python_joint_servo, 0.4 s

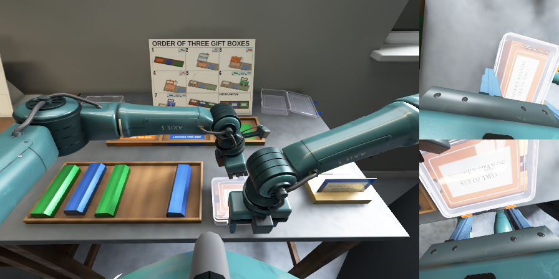R joints 98 31 -115 132 -99 70 -81, 292 -95 35, 1 0 -100, 4 -100 0, 74. L joints 83 9 -97 87 -94 66 -9, 434 -88 34, 1 -28 -96, -100 -4 0, 0. Torso joints 324. Base. Head 0 43. Camera 112 0 478, 73 0 -68, 0 -100 0
right.servo_j([1.704, 0.544, -2.004, 2.299, -1.736, 1.229, -1.421])
right.gripper.move(0.074)
left.servo_j([1.453, 0.153, -1.698, 1.519, -1.634, 1.144, -0.162])
left.gripper.move(0.000)
torso.move(0.324)
base.move(0.000, 0.000, 0.000)
head.move(-0.001, 0.750)

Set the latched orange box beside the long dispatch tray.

right.servo_j([1.790, 0.552, -1.911, 2.292, -1.604, 1.289, -1.453])
left.servo_j([1.516, 0.176, -1.642, 1.556, -1.555, 1.216, -0.170])
